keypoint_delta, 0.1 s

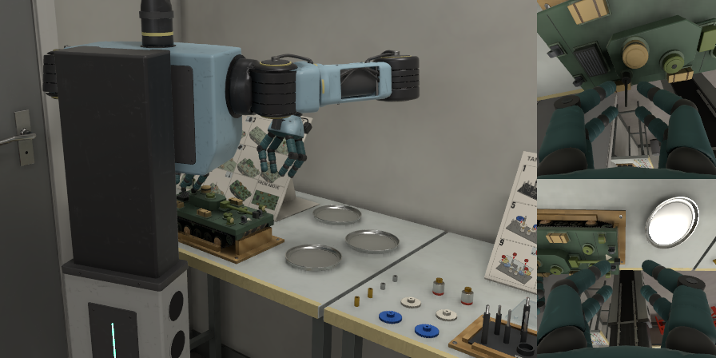R 23 469 1556, -20 95 -24, 77 0 -64, 36, tips 18 -26 131, 19 26 131, -19 27 131, -19 -27 131. L -208 527 1632, -27 95 -17, 55 1 -83, 24, tips 19 20 131, 19 -20 131, -19 -19 131, -19 20 131. Base. Camera 1449, 0 30 95, 100 0 0

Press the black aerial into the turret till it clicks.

R500500500503500497497500503t500500500i500500500m500500500r500501499 L500500500497501506506501493t500496500i500504500m500504500r500495500 B500500500
